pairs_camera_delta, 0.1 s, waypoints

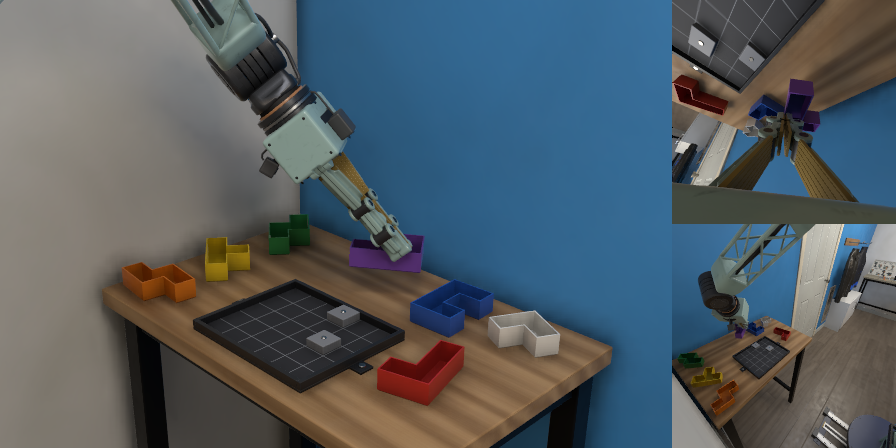R 86 28 1286, 62 76 20, 16 -37 92, 0. Camera 607, 0 -93 -37

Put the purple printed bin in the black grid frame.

position x=+6 y=-1 z=-25 rotation rx=+1.2 ry=-13.0 rz=+7.1 grip=-1
